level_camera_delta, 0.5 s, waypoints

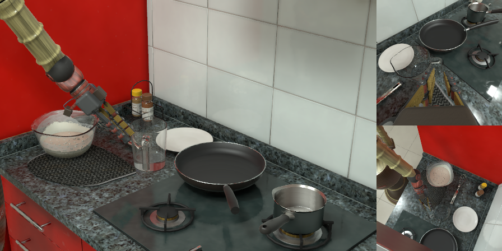R -195 755 1618, 65 76 -2, -4 0 -100, 26. Camera 898, 0 41 91, 100 0 0

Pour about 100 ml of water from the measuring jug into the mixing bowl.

R536541485500499500500
